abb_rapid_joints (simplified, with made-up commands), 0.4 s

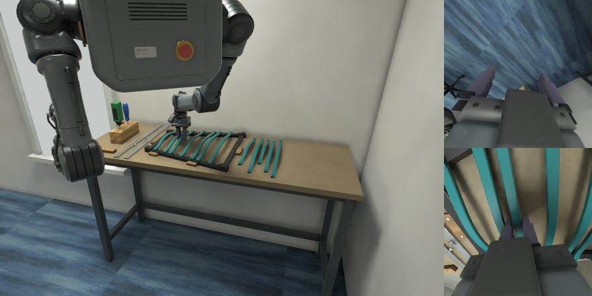R joints 28 -4 -4 52 11 -80 32, 575 -195 42, 0 0 -100, -61 -79 0, 23. L joints -29 -5 9 128 4 -99 -14, 259 294 133, 0 0 -100, 0 -100 0, 94. Torso joints 584. Base. Camera -804 135 641, 84 -34 -42, -38 -93 0
T_ROB_R: MoveAbsJ [28.0,-4.4,-4.0,52.0,11.2,-80.0,32.5], v10, fine, tool0;
T_ROB_R: g_MoveTo 23.4;
T_ROB_L: MoveAbsJ [-28.8,-4.6,9.4,128.1,3.5,-99.1,-13.9], v10, fine, tool0;
T_ROB_L: g_MoveTo 94.0;
Set_torso [584.1];
Set_base [0.0,0.0,0.0];

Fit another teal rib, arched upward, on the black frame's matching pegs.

T_ROB_R: MoveAbsJ [26.3,-3.5,-4.9,59.1,12.0,-85.3,31.9], v80, fine, tool0;
T_ROB_L: MoveAbsJ [-28.8,-4.6,9.3,128.1,3.5,-99.0,-13.9], v10, fine, tool0;
Set_base [-0.1,0.0,0.0];
